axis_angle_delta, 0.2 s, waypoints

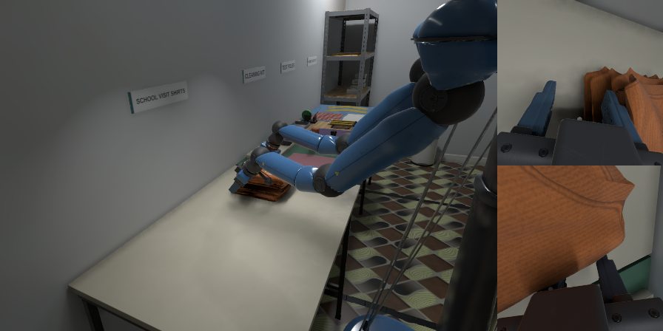R 714 -357 57, 43 -1 -90, 90 -1 43, 40. L 721 -111 68, 62 -26 -74, -11 -96 25, 61. Base. Camera 166 895 619, 41 -83 -37, -90 -43 -3

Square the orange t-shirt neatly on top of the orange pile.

right position: 0.0 0.1 0.0; rotation: 0.15 -0.99 0.04 0.9
left position: 0.1 1.4 -0.5; rotation: -0.94 -0.10 0.33 0.6; gripper: 6.2
base: 0.1 0.0 0.0
